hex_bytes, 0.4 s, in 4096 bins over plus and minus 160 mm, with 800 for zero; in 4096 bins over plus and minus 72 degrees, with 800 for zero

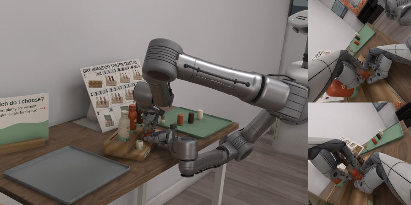R 20 615 1575, -89 26 37, 38 0 93, 10, tips 16 32 134, 17 68 135, 7 49 68, -11 46 60. L 14 582 1573, -21 96 20, -44 9 -89, 7, tips 17 -39 133, 28 -68 136, 7 -58 133, -11 -47 60. Base. Camera 1497, 2 28 96, 100 -7 0

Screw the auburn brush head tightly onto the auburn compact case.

8007FB801800800800FFF80080080080080080080080080080080080080F80280085380E901FFF7FA81980A7F58097F77FB7CB81D800800800800800800
